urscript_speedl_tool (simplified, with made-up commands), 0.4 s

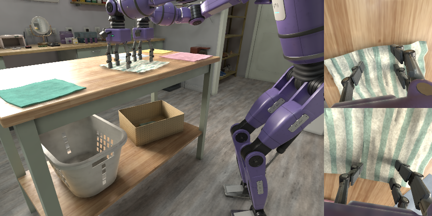R -100 194 1108, 0 100 0, -87 0 49, 80. L -199 193 933, 0 100 0, -87 0 49, 77. Camera 1063, 0 41 91, 100 -1 0

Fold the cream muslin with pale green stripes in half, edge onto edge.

right: speedl(in_tool([-0.002, -0.001, 0.011, -0.01, 0.00, 0.00]), a=5)
right: rq_move(99)
left: speedl(in_tool([0.000, -0.001, 0.015, 0.00, 0.00, 0.00]), a=5)
left: rq_move(101)
